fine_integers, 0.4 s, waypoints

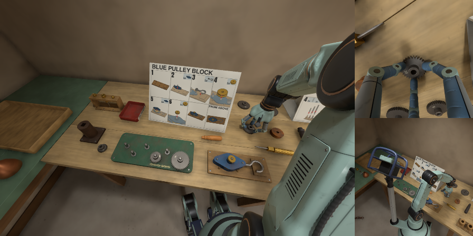R 359 -252 25, 0 0 -100, 98 22 0, 40, tips 0 -28 146, 24 14 147, -25 14 147. Base. Camera 66 196 557, 62 -12 -78, -19 -98 0
35866,-25173,2527,-19588,-24530,24,4034,0,-2797,14635,2416,1421,14670,-2458,1443,14688,0,0,0

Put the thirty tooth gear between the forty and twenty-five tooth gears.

35868,-25162,2521,-19588,-24532,24,699,0,-1748,14459,1238,781,14413,-1242,699,14431,44,-7,-2
